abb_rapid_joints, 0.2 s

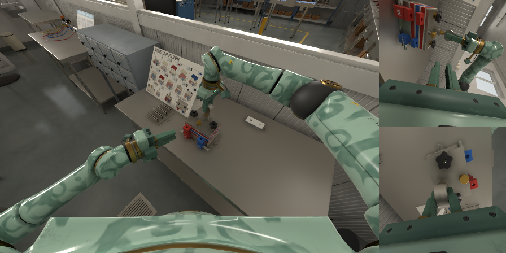R joints 84 15 -83 70 -137 111 153, 543 -82 184, 0 0 -100, -70 71 0, 23. L joints 6 46 -37 134 -147 25 -93, 374 63 212, 56 -81 -18, 18 -9 98, 13. Torso joints 412. Base. Head 0 52. Camera 117 0 592, 61 0 -79, 0 -100 0
T_ROB_R: MoveAbsJ [83.9,15.5,-82.6,69.9,-136.7,110.9,153.2], vmax, fine, tool0;
T_ROB_R: g_MoveTo 23.5;
T_ROB_L: MoveAbsJ [6.1,46.3,-36.5,134.5,-146.7,25.4,-92.6], vmax, fine, tool0;
T_ROB_L: g_MoveTo 13.5;
Set_torso [412.2];
Set_base [0.0,0.0,0.0];
Set_head [-0.1,52.1];

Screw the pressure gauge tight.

T_ROB_R: MoveAbsJ [83.8,15.4,-82.3,69.4,-137.0,111.1,155.0], vmax, fine, tool0;
T_ROB_R: g_MoveTo 63.5;
T_ROB_L: MoveAbsJ [6.2,46.3,-36.6,134.4,-146.7,25.4,-92.6], vmax, fine, tool0;
